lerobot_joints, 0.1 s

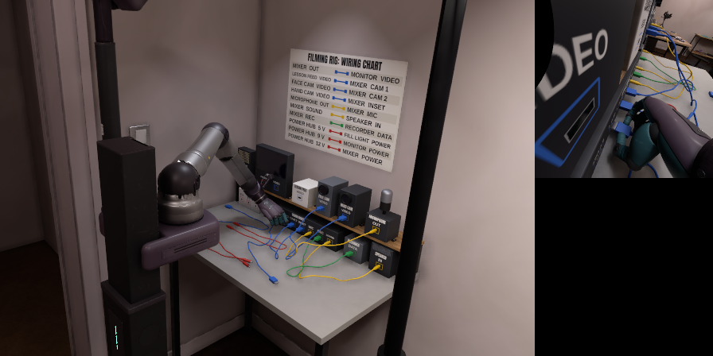R joints -36 82 -15 55 -36 54 158, 671 169 20, 41 -1 -91, -3 -100 0, 6, tips 20 32 107, 18 62 108, 6 45 63, -10 42 56, -21 39 54. Torso joints 785. Base. Camera -591 -1021 858, 66 67 -34, 72 -69 5
{"j1.pos": -35.9, "j2.pos": 81.7, "j3.pos": -14.6, "j4.pos": 55.5, "j5.pos": -36.3, "j6.pos": 54.2, "j7.pos": 157.5, "grip.pos": 7, "thumb_x.pos": 20.1, "thumb_y.pos": 31.9, "thumb_z.pos": 107.2, "index_x.pos": 17.8, "index_y.pos": 61.8, "index_z.pos": 108.4, "middle_x.pos": 6.2, "middle_y.pos": 44.9, "middle_z.pos": 62.7, "ring_x.pos": -10.3, "ring_y.pos": 42.0, "ring_z.pos": 56.4, "little_x.pos": -20.6, "little_y.pos": 38.5, "little_z.pos": 53.6, "t1.pos": 785.3, "forward.pos": 0.0, "left.pos": 0.0, "turn_left.pos": 0.0}

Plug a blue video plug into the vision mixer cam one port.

{"j1.pos": -35.9, "j2.pos": 80.3, "j3.pos": -14.4, "j4.pos": 57.9, "j5.pos": -37.1, "j6.pos": 52.2, "j7.pos": 155.8, "grip.pos": 0, "thumb_x.pos": 21.5, "thumb_y.pos": 58.4, "thumb_z.pos": 87.8, "index_x.pos": 24.2, "index_y.pos": 34.2, "index_z.pos": 87.6, "middle_x.pos": 6.3, "middle_y.pos": 45.0, "middle_z.pos": 62.7, "ring_x.pos": -10.1, "ring_y.pos": 41.9, "ring_z.pos": 56.0, "little_x.pos": -19.7, "little_y.pos": 38.5, "little_z.pos": 54.1, "t1.pos": 785.3, "forward.pos": 0.1, "left.pos": 0.1, "turn_left.pos": 0.0}
